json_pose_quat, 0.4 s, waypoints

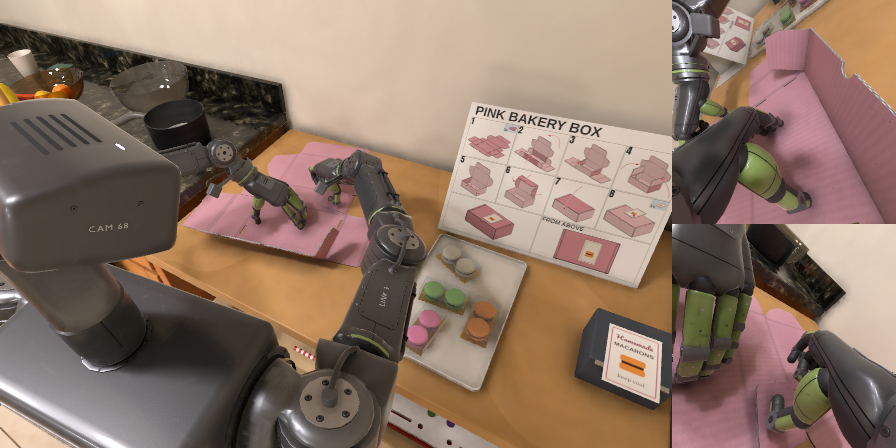R 662 98 23, 13 24 -96, 48 83 27, 31, tips 17 15 107, 16 78 107, 6 44 74, -10 40 66, -21 39 60. L 528 163 15, 2 -2 -100, -19 98 -2, 96, tips 18 9 122, 21 -106 124, 4 -107 125, -13 -107 122, -28 -104 102. Base. Camera -79 -309 714, 64 33 -69, 40 -92 -7
{"right": {"position": [0.662, 0.098, 0.023], "rotation": [0.032, 0.256, 0.957, 0.134], "gripper": 0.031, "thumb": [0.017, 0.015, 0.107], "index": [0.016, 0.078, 0.107], "middle": [0.006, 0.044, 0.074], "ring": [-0.010, 0.040, 0.066], "little": [-0.021, 0.039, 0.060]}, "left": {"position": [0.528, 0.163, 0.015], "rotation": [0.011, -0.093, 0.996, -0.011], "gripper": 0.096, "thumb": [0.018, 0.009, 0.122], "index": [0.021, -0.106, 0.124], "middle": [0.004, -0.107, 0.125], "ring": [-0.013, -0.107, 0.122], "little": [-0.028, -0.104, 0.102]}, "base": [0.000, 0.000, 0.000]}

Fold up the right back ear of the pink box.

{"right": {"position": [0.667, 0.050, 0.056], "rotation": [0.032, 0.257, 0.957, 0.134], "gripper": 0.029, "thumb": [0.016, 0.015, 0.107], "index": [0.015, 0.078, 0.107]}, "left": {"position": [0.524, 0.164, -0.002], "rotation": [0.003, -0.089, 0.996, 0.002], "thumb": [0.015, 0.008, 0.123], "middle": [0.004, -0.109, 0.126]}}
